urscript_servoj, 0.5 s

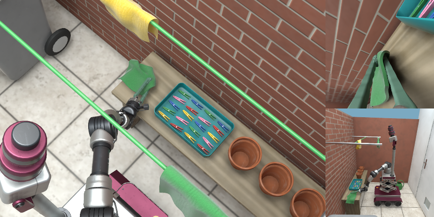R joints -44 97 -14 65 -146 58 51, 720 377 494, 96 23 -18, 3 -67 -74, 2. Torso joints 18. Camera 24 -278 2602, 28 23 -93, 67 -75 2
servoj([-0.7707, 1.6891, -0.2515, 1.1383, -2.5566, 1.0109, 0.8880])
rq_move(249)
set_torso([0.018])

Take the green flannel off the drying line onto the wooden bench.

servoj([-0.7378, 1.7037, -0.2450, 1.1917, -2.5029, 1.1195, 0.9463])
rq_move(254)
